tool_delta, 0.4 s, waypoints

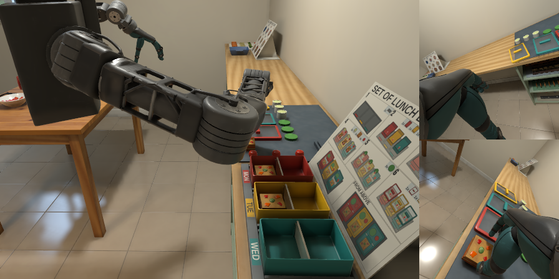R 116 428 913, 0 100 -4, 8 4 100, 38, tips 15 10 124, 15 83 125, 6 43 74, -10 40 66. L -275 258 1332, 0 100 0, -87 0 -49, 96, tips 15 12 123, 21 -106 124, 4 -106 125, -13 -107 122. Base. Camera 495, -1 44 90, 100 3 0

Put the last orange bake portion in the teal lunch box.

R501501507500500500503t500497500i500504500m500500500r500500500 L500500500 B500500500
